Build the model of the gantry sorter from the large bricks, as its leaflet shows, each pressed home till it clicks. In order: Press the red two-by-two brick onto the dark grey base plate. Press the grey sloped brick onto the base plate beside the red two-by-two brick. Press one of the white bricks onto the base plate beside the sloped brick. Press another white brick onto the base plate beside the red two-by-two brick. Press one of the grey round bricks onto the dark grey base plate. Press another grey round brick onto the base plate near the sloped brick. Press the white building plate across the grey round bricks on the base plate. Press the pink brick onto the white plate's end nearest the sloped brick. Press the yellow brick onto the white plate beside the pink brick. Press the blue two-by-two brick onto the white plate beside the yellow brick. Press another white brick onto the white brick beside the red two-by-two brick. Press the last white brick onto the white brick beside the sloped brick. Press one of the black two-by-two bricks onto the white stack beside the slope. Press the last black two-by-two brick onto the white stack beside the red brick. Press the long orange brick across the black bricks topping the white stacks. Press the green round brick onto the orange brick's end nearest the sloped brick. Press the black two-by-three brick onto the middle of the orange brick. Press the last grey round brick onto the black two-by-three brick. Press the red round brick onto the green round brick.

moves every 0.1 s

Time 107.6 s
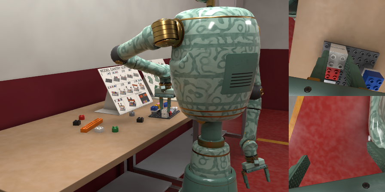C511 R650698618524596484404521481110e645574639 L529604656500600499410501543030e470523623

L501505500
L500507499
L500509499
L500509499
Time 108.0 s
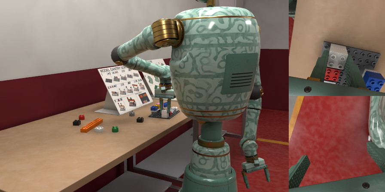C511 R650698618524596484404521481110e644573639 L529605656500600500410500543030e470524623

hold
hold
L500505499
L500502499
L500501499
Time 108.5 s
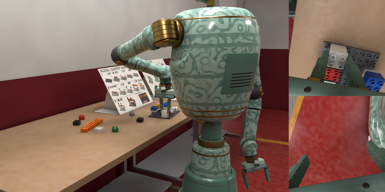C511 R650698618524596484404521481110e644574639 L529605656500600500410500543030e470524623

hold
hold
L500501499499500500510
hold
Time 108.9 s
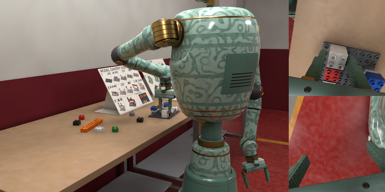C511 R650698618524596484404521481110e645574639 L529606656500600499410501543041e470524623

L501500500500500500500
hold
hold
hold
L496485498500500500505
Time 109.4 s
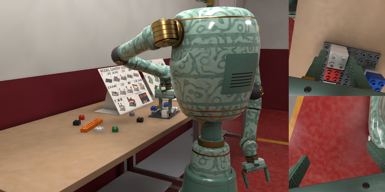C511 R650698618524596484404521481110e645574639 L529606656500600499410501543040e470524623

L491473494
L477478483500501500500
L463490473500502500500
L456498468500502500500
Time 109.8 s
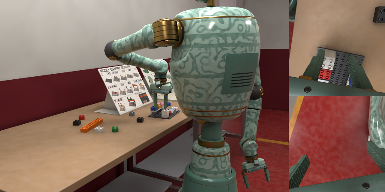C511 R650698618524596484404521481110e645574639 L520597650500600500410500544045e460517616

L455502466499502500500
L456503466499502500500
L456503468500503500500
L455503468500503500500
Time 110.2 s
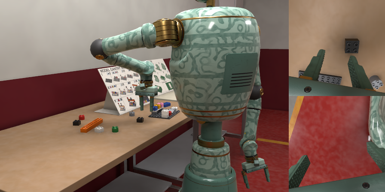C511 R650698618524596484404521481110e645574639 L503598638500600500412501547045e448515594

L455503467
L456502467500502501500
L456502468500503501500
L456502468
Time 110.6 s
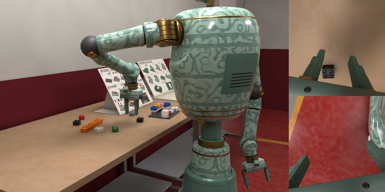C511 R650698618524596484404521481110e645574639 L481600622500600500414500551045e443511570

L456503468500502500500
L456503468500502500500
L456502469499502500500
L457502469499502500500
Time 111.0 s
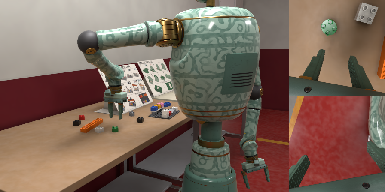C511 R650698618524596484404521481110e645574639 L464601610500600500415500553045e445507550

L459503471500502501500
L466502475500502501500
L474501481500502500500
L486500490
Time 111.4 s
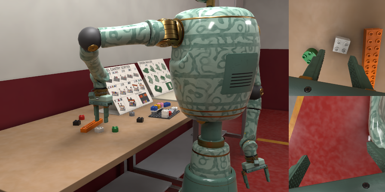C511 R650698618524596484404521481110e645574639 L446602598500600500417500556045e448504540

L496500497
hold
hold
L499507500
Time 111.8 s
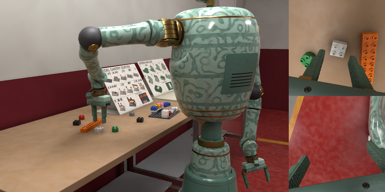C511 R650698618524596484404521481110e645574639 L445602597500600500417500556045e448504539

L497514499
L498517499
L500517500
L500515500
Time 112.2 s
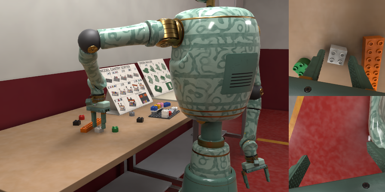C511 R650698618524596484404521481110e645574639 L444610597501600500417501556045e447506543

L500511500
L500506500
hold
hold
L500500500500500500473
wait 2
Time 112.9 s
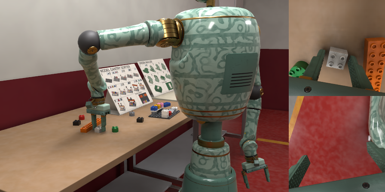C511 R650698618524596484404521481110e645574639 L444612597500600500417500556045e446507545

hold
hold
hold
hold
hold
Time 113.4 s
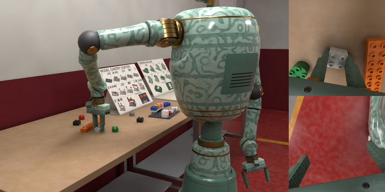C511 R650698618524596484404521481110e645574639 L444612597500600500417500556030e446507545

L502485501500505500500
L505471504500511500500
L513467511500519500500
L521470520500525500500
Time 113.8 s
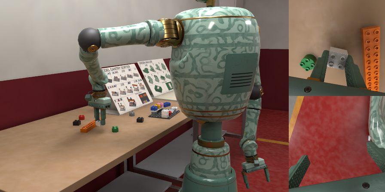C511 R650698618524596484404521481110e645574639 L447603599500600500427500568030e447504541

L530476529500529500500
L536483535500531500500e490502529
L538490537500532500500
L538493538500532500500
